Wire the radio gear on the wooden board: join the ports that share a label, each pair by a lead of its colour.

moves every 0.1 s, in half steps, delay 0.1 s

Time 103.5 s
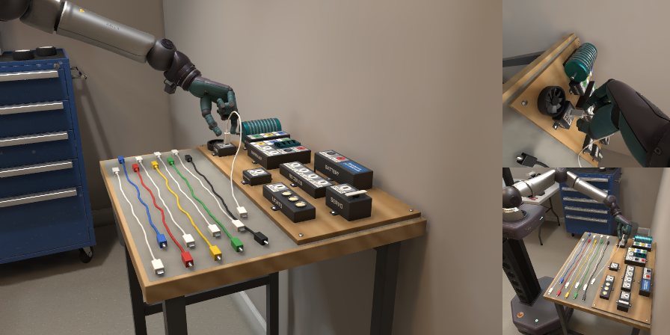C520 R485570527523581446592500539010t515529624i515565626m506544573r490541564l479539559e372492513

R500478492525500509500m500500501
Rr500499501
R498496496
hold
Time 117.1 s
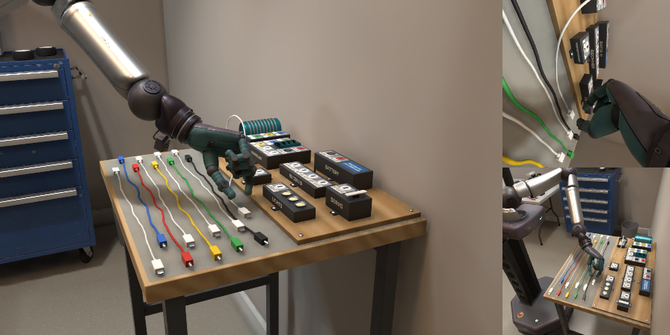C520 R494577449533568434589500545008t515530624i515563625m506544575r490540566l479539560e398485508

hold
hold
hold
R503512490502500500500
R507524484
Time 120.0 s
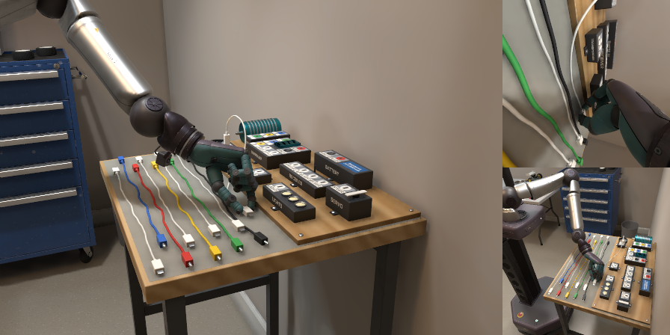C520 R496584447535568436589499546000t515538624i516561626m507544567r490540559l479540553e402491508

hold
R496496498m500500497l500501498
R496482498
R494456506508500505500m500501498r500501499l500501499
R493428520519502511500t502517494i502479492m500501498l500501499
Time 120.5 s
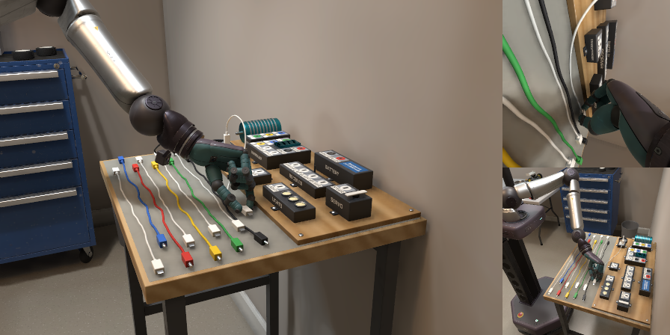C520 R496582448534569436589500546000t515538624i517561626m507544564r490541557l478541551e402488507

R490414535529502516500t502510497i501486495l500501499
R487412551537502520500t502508498i501488496r499501499
R484420561541502522500t502509497
R482430567546504523500t502511496i501488496r500501499
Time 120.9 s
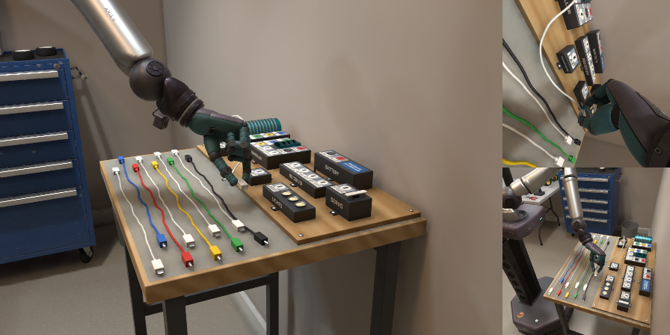C520 R494571454527580447589500545002t515536625i516560625m507545563r490542556l478542551e406465499

R482440567546504523500t502514495i502486495
R484448567546502523500t502516494i502484494r500501500
R486452569545502521500t503518494i503481493
R488456569547502521500t503520493i503479492
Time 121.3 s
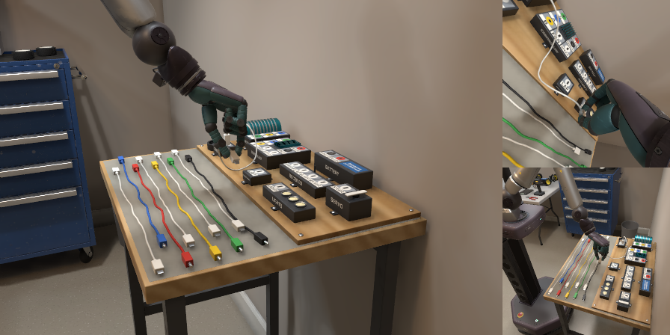C520 R491562466515594468590500544001t515536624i516560625m507545562r490543556l478542550e410441478

R492458569547502521500t503522491i504477490
R496462566547502521500i504478491
R504464568548502523500
R512468567548504523500i501477490
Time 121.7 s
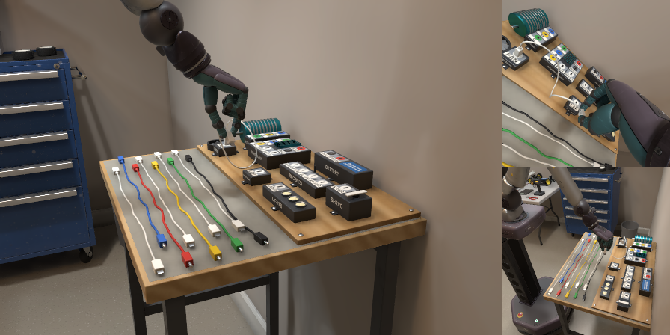C520 R489555480502600496590500543000t512539623i527557625m507545562r490543556l478542550e419430449

R524472567547504521500t508519492i493479489
R536478566547504521500t513518493i495478489
R550486561547502521500t515522492i503479491
R564494556549502521500
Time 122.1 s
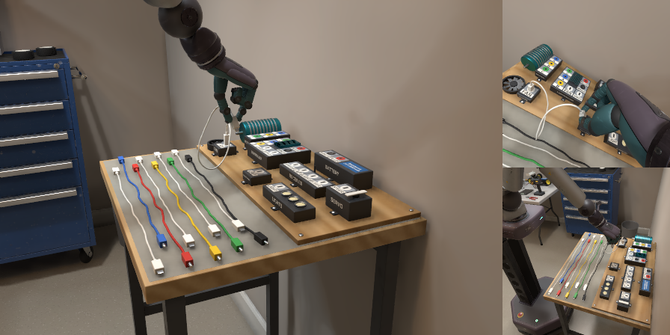C520 R492552491491598518591500541001t515535624i516558625m507545562r490543556l478542550e427433433

R573508552549504521500t504524491i503480492
R575528551549504521500
R567548550547504519500t498523491i503479491
R553566547543504517500
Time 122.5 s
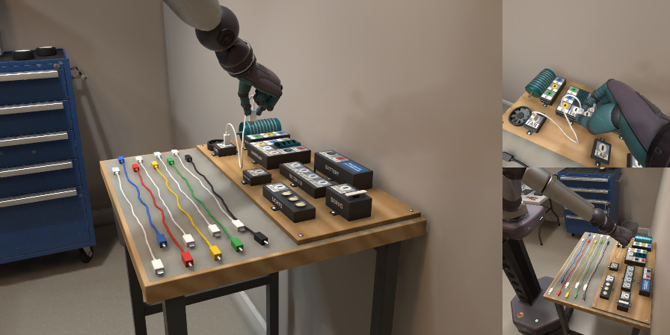C520 R505554502480587546592500540001t520536624i516559626m507545562r490543556l478542550e446457410

R537572540533504514500
R518566533
R507550524510502503500
Rt499516494i503484494
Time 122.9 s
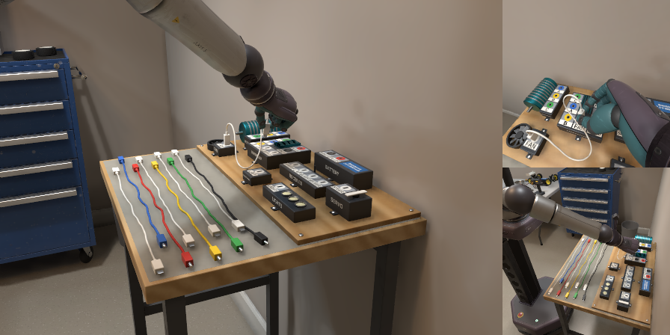C520 R510563507476578557592500539001t519536624i516559626m507545562r490543556l478542550e453476404

Rt498510497i502490497
R498504500t497510497
Ri501489496
Rt500511496
